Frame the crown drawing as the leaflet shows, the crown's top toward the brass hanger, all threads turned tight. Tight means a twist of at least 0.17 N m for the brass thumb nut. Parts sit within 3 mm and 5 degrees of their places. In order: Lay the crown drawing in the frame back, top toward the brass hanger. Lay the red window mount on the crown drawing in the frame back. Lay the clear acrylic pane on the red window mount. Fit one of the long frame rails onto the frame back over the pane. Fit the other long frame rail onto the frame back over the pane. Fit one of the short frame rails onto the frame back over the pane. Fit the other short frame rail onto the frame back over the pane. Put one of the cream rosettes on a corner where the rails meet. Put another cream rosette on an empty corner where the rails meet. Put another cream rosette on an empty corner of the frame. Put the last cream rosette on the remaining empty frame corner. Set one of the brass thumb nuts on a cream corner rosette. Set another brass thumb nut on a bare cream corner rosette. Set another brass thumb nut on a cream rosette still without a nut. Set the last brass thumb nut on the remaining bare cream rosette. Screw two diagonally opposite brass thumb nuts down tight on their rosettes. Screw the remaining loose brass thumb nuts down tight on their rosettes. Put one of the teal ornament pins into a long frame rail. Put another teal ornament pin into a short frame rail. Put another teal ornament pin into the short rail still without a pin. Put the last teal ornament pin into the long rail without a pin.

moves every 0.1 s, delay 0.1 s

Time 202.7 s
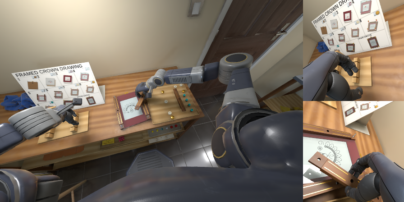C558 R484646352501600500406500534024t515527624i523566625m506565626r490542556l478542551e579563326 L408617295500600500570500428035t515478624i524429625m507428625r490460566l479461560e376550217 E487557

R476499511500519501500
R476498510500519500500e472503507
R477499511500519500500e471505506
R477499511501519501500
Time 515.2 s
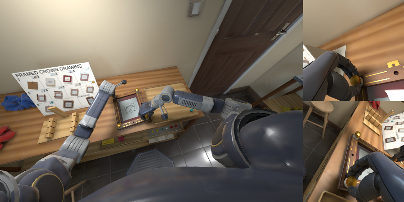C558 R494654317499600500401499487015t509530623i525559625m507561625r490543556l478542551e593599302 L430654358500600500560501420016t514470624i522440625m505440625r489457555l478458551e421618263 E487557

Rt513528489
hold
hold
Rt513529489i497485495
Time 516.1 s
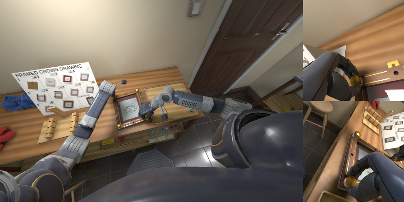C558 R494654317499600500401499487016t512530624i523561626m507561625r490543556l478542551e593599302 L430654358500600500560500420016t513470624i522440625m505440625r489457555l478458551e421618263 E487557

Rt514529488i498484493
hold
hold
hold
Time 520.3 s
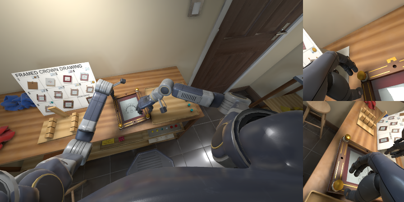C558 R491645324500600499401500488036t515521624i524572625m506572625r490540566l479539560e591595307 L433645350500600500556500417036t515478624i524428626m506428625r490460566l478461559e425622258 E487557

R484495545501499500500 L516496453500509500500
R484497546 L517499452499509500500
R483499546 L517500452499510500500
R483499545e466490518 L517499453500510500500
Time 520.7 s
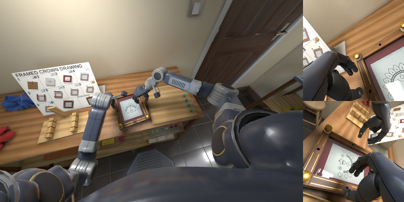C558 R484643343500600499401500487036t515521624i523572625m506572625r490540566l479539560e579591317 L440643331500600500545500410036t515478624i524428626m506428625r490460566l478461559e434630240 E487557

R484498544e464488517 L516498454500509500500
R486497542501500500500e463489514 L515498457499508500500
R488498538e464489512 L514499461499508500500
R490499531501500500500 L511500468500507500500
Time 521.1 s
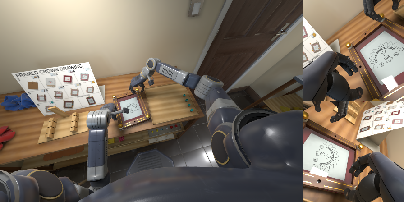C558 R477643363500600499401500486036t515521624i523572625m506572625r490540566l479539560e563587324 L447643312500600500532500405036t515478624i524428626m506428625r490460566l478461559e458631219 E487557

R492500523 L508501475500505500500
R495503513 L505504485499503500500
R498506505 L502507493
R500505501
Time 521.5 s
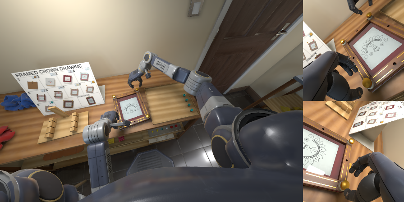C558 R473643373500600500401500486036t515521624i523572625m506572625r490540566l479539560e551583326 L451643301500600500524500403036t515478624i524428626m506428625r490460566l478461559e472625207 E487557

L501502499
L501500499
hold
hold
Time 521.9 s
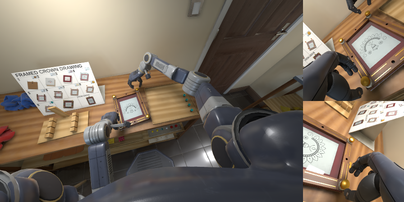C558 R473644374500600500401500486036t515521624i523572625m506572625r490540566l479539560e551584326 L451644301500600500524500403036t515478624i524428626m506428625r490460566l478461559e473624206 E487557

hold
L500500500
L501500500
hold
hold
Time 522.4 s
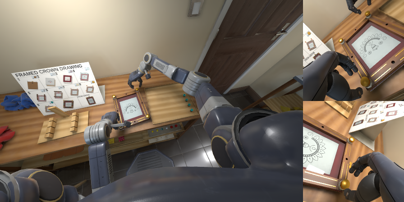C558 R473644374500600500401500486036t515521624i523572625m506572625r490540566l479539560e551584326 L451644301500600500524500403036t515478624i524428626m506428625r490460566l478461559e473624207 E487557

hold
R501506499500499501500 L503506499501500500500
R501512500 L506512499
R501515500 L506515499e498496490
R500514499 L503515499e495498492
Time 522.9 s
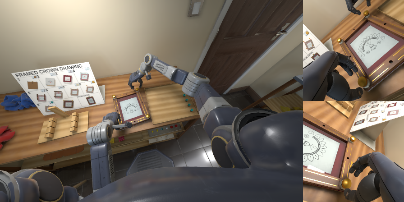C558 R473647374500600500401500486036t515521624i523572625m506572625r490540566l479539560e550585325 L453647301500600500524500403036t515478624i524428626m506428625r490460566l478461559e474623205 E487557

R500512499 L500513499
R500508499 L500509498
L500504499
R501500499
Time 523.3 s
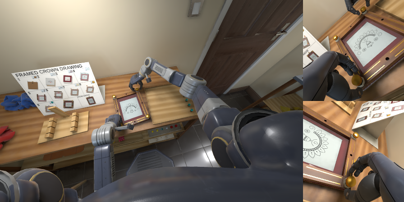C558 R473652374500600500401500485036t515521624i523572625m506572625r490540566l479539560e548587324 L453652301500600500524500403036t515478624i524428626m506428625r490460566l478461559e474622202 E487557

hold
Rt500505500i500496500m500495500 Lt500495500i500505500m500505500
Li500506500
Rt500505500i500496500m500495500 Lt500495500i500506500m500505500
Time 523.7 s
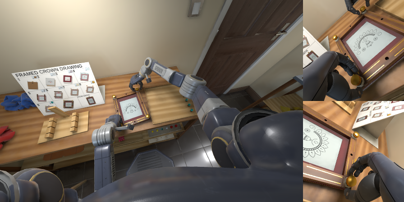C558 R473653374500600500401500486032t515523624i523571625m506570626r490540566l479539560e548587324 L453653301500600500524500403032t515477624i524430626m506430625r490460566l478461559e474622202 E487557

Rt500505500i500496500m500495500 Lt500496500i500506500m500505500
Rt500504500i500496500m500495500 Lt500496500i500506500m500505500
Rt500504500i500496500m500495500 Lt500496500i500506500m500505500
Rt500499500i500495500m500494500 Lt500501500i500507500m500506500
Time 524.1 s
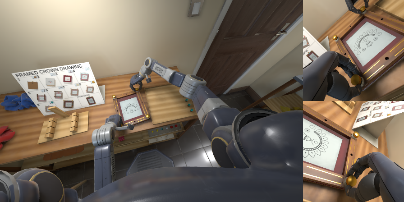C558 R473653374500600500401500486022t515528625i523566625m506564626r490540566l479539560e548587324 L453653301500600500524500403021t515472625i524437626m506436626r490460566l478461559e474622202 E487557

Rt500499500i500496500m500500499 Li500501500m500505500
Ri500495500m500500499 Lt500497500i500504499m500501500
Rt500505499i500500499m500497499 Lt501491498i499505498m500501498r500500499l500500499
Rt501510498i500498499m500494499r500500498l500501498 L501500498t501487497i499507498m500503498r500500497l501500497
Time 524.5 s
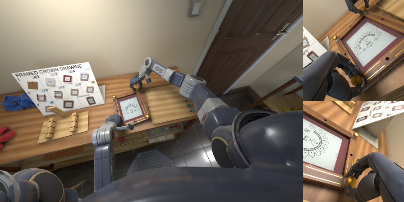C558 R473653374500600500401500486021t515527625i524562626m506564625r490540566l479539560e548587324 L454653301500600501524501403019t515473625i524438626m506439626r490460566l478461559e474622202 E487557

Rt500509498r500500497l501500497 Lt501490497i499506498
Ri499497499 Lr500500497l501499497
Rt500508498m500494498r500500497l501500497 Lr500500497l501499497
Rr500500497 Lt501491498
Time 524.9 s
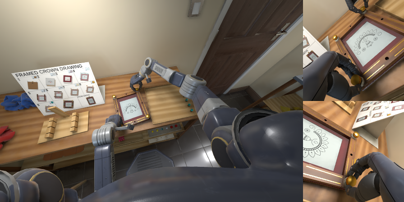C558 R473653374500600500401500486019t515529624i524563625m506563626r490540563l479539557e548587324 L454653301500600500524500403018t515471624i525439626m506439625r490460562l479461556e474622202 E487557

Rl500500497 Lr500500497l500500498
Rr500500497l500500498 Lr500499497l500500498
hold
Rr500501497l500501498
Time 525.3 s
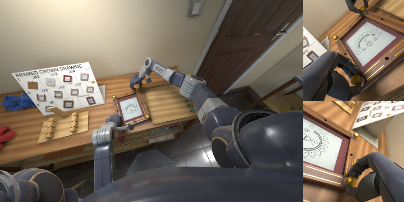C558 R473653374500600500401500486019t515529624i523563625m506563626r490540560l479539554e548587324 L454653301500600501524501403018t515471624i525439626m506439625r490460559l479460553e474622201 E487557

Lr500499498l500499499
R501499498
hold
Rm500494497r500501499l500501499 Li498507498r499499499l500499499
Rm500493497
